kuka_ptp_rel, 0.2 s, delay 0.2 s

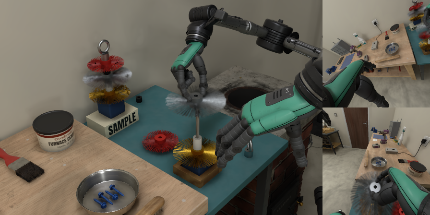R joints 113 36 -69 88 115 -72 21, 529 6 256, -37 37 -85, 71 71 0, 13, tips 15 31 124, 15 74 125, 7 45 62, -10 43 56, -22 42 51. L joints 168 83 -87 103 100 -116 23, 362 404 385, 0 0 -100, -100 0 0, 96, tips 15 12 123, 21 -106 124, 4 -106 125, -13 -107 122, -28 -104 102. Torso joints 131. Base. Camera 380 930 793, 22 -82 -52, -97 -23 -5

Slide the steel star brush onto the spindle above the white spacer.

R: PTP_REL {A1 -0.03, A2 -0.06, A3 0.00, A4 -0.02, A5 -0.04, A6 0.03, A7 0.03}
R: GRIP(0.0)
